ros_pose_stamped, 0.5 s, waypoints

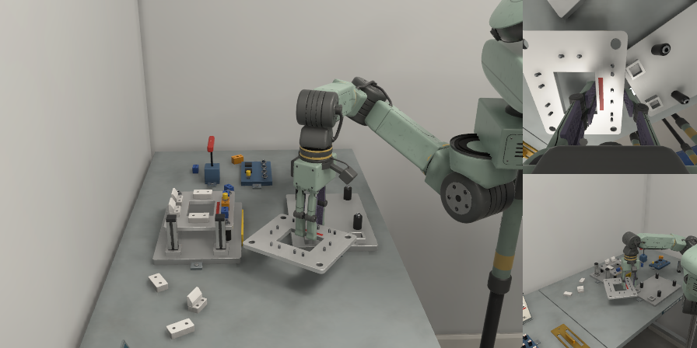R 561 85 89, 1 0 -100, -45 -90 0, 44. Base. Camera 537 1150 669, 11 -91 -40, -99 -12 -1
pose: {position: {x: 0.5609, y: 0.0845, z: 0.0889}, orientation: {x: 0.973, y: -0.229, z: 0.004, w: 0.000}}
gripper: {position: 0.0445}
base: {forward: 0.0000, left: 0.0000, turn_left: 0.000}

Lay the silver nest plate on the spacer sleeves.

pose: {position: {x: 0.5125, y: -0.0395, z: 0.0897}, orientation: {x: 0.867, y: -0.498, z: 0.001, w: -0.002}}
gripper: {position: 0.0349}
base: {forward: -0.0002, left: -0.0002, turn_left: 0.000}
